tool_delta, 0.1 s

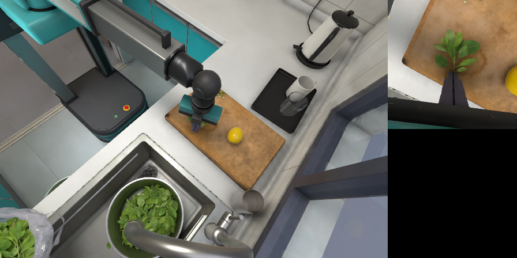R 66 630 284, 0 100 0, 94 0 -33, 1. Camera 876, 9 91 40, 100 -9 0

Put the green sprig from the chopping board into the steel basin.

R500500493500500500499
